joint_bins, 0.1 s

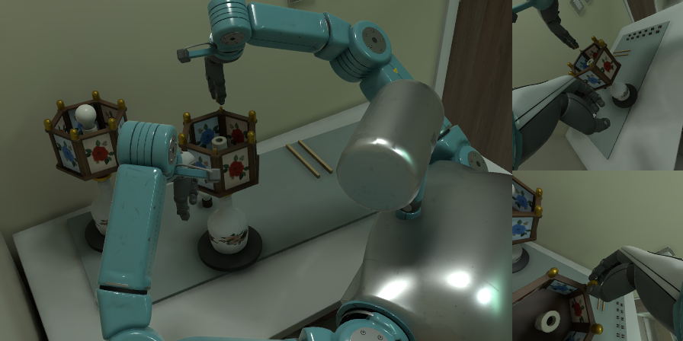R joints 152 9 -96 62 89 -114 88, 599 -118 371, 0 0 -100, 70 -72 0, 7, tips 15 34 124, 24 57 125, 6 55 125. L joints 122 42 -54 101 106 -94 8, 499 140 312, 0 0 -100, -50 87 0, 24, tips 15 -27 124, 24 -66 125, 6 -66 125. Torso joints 115. Base. Camera 2 682 927, 43 -67 -60, -86 -51 -5

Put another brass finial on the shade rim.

128 128 128 129 127 128 128 0 128 128 128 128 128 128 128 128 128 128 128 128 128 128 128 128 63 128 128 128 128 128 128 128 128 128 128 128 128 128
